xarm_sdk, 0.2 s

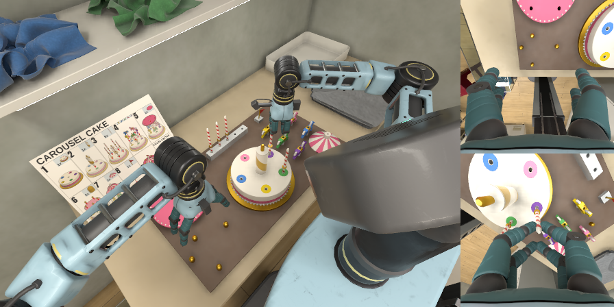R 414 -311 1066, 3 -2 -100, 71 -70 4, 2, tips 18 -7 131, 19 11 132, -19 5 130, -19 -6 130. L 340 76 1119, 0 0 -100, 0 -100 0, 112, tips 19 66 131, 19 -66 131, -19 -66 131, -19 66 131. Base. Camera 97 168 1664, 47 -39 -79, -69 -72 -6
right.set_servo_cartesian([413.6, -311.3, 1066.4, 178.0, -0.5, 45.3])
right.set_gripper_position(16)
right.move_thumb(18.4, -7.1, 130.9)
right.move_index(18.6, 11.2, 131.5)
right.move_middle(-18.6, 4.8, 130.1)
right.move_ring(-18.6, -6.1, 130.4)
left.set_servo_cartesian([339.6, 75.7, 1118.6, -179.9, 0.1, 0.0])
left.set_gripper_position(850)
left.move_thumb(18.6, 66.1, 131.0)
left.move_index(18.6, -66.1, 131.0)
left.move_middle(-18.6, -66.1, 131.0)
left.move_ring(-18.6, 66.1, 131.0)
base.move(0.0, 0.0, 0.0)

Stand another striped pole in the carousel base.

right.set_servo_cartesian([414.0, -311.0, 1059.6, 177.9, -0.5, 45.4])
right.set_gripper_position(0)
right.move_thumb(18.4, 2.9, 126.9)
right.move_index(18.6, -8.8, 122.5)
right.move_middle(-18.6, -9.2, 122.3)
right.move_ring(-18.6, 7.8, 123.1)
left.set_servo_cartesian([339.6, 75.8, 1118.5, -179.9, 0.1, 0.0])
base.move(-0.1, 0.0, 0.0)
